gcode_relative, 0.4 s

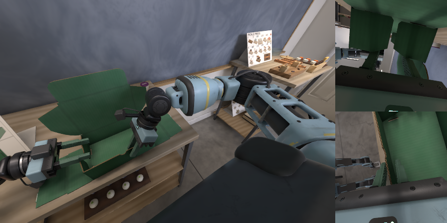R 426 -31 54, -3 56 -83, 100 0 -4, 22. L 500 107 75, 1 -96 -27, 100 1 1, 54. Base. Camera 186 -41 431, 64 -37 -68, -50 -87 0

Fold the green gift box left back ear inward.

T1 G91 G1 X2.3 Y-24.8 Z32.2 A-0.8 B0.3 C-11.6 S61.9
T2 G91 G1 X0.0 Y0.0 Z0.0 A0.0 B0.0 C0.0 S53.6
